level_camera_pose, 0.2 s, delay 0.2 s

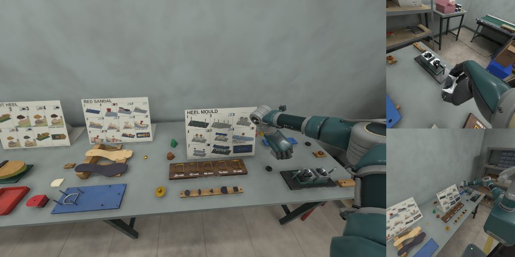R 425 498 408, 37 91 20, 45 1 -90, 46, tips 16 17 124, 21 77 125, 4 78 125, -12 71 122, -27 73 109. Base. Camera 665, 0 66 75, 100 0 0
R606625352537591520545501410046t500500500i500500500m500500500r500500500l500500500 B500500500

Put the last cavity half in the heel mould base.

R614623348539591517537501407031t502521496i500486498m500493499
